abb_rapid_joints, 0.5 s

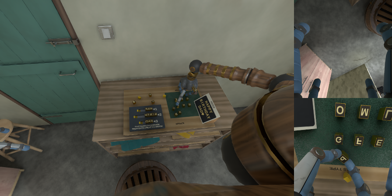R joints 73 77 -112 97 74 -70 -9, 601 -488 45, 0 0 -100, 78 63 0, 18, tips 0 -19 179, 137 0 164, 0 19 180, -138 0 164. L joints -72 -66 102 133 79 -115 110, 365 554 300, 0 0 -100, 0 -100 0, 195, tips 0 110 179, 110 0 179, 0 -110 179, -110 0 179. Torso joints 414. Base. Head -16 55. Camera 104 -20 847, 55 -16 -82, -28 -96 0
T_ROB_R: MoveAbsJ [73.0,77.2,-111.9,97.2,73.6,-70.4,-9.3], vmax, fine, tool0;
T_ROB_R: g_MoveTo 17.9;
T_ROB_R: Set_thumb [0.0,-18.7,179.4];
T_ROB_R: Set_index [136.7,0.0,164.5];
T_ROB_R: Set_middle [0.0,18.9,179.7];
T_ROB_R: Set_ring [-138.2,0.0,163.7];
T_ROB_L: MoveAbsJ [-72.3,-65.8,102.5,132.7,79.4,-114.9,110.1], vmax, fine, tool0;
T_ROB_L: g_MoveTo 195.4;
T_ROB_L: Set_thumb [0.0,109.8,178.8];
T_ROB_L: Set_index [109.8,0.0,178.8];
T_ROB_L: Set_middle [0.0,-109.8,178.8];
T_ROB_L: Set_ring [-109.8,0.0,178.8];
Set_torso [413.7];
Set_base [0.0,0.0,0.0];
Set_head [-16.2,55.0];

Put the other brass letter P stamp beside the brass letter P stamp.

T_ROB_R: MoveAbsJ [70.8,81.5,-111.2,106.2,75.0,-72.1,-15.6], vmax, fine, tool0;
T_ROB_R: g_MoveTo 3.1;
T_ROB_R: Set_thumb [0.0,-13.8,177.2];
T_ROB_R: Set_index [128.8,0.0,170.1];
T_ROB_R: Set_middle [0.0,11.7,176.5];
T_ROB_R: Set_ring [-129.7,0.0,169.9];
T_ROB_L: MoveAbsJ [-72.4,-65.9,102.5,132.7,79.5,-115.0,110.1], vmax, fine, tool0;
Set_head [-16.0,55.0];
